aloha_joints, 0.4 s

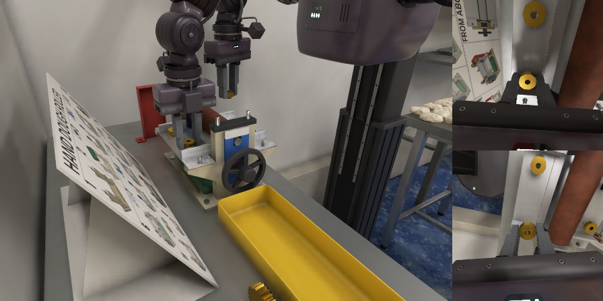R joints 117 28 -110 124 -71 16 77, 366 -74 190, 0 0 -100, 95 31 0, 26. L joints 114 4 -129 86 -55 26 82, 512 21 131, 0 0 -100, -100 -1 0, 26. Torso joints 786. Base. Camera 696 526 391, -42 -78 -47, -88 48 -1
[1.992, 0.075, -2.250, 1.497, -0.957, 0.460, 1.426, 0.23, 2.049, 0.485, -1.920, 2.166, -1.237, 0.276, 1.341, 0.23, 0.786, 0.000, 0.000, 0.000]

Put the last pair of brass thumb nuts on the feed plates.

[1.978, 0.073, -2.255, 1.494, -0.951, 0.448, 1.427, 0.38, 1.927, 0.444, -1.977, 2.132, -1.190, 0.144, 1.644, 0.16, 0.786, 0.000, 0.000, 0.000]
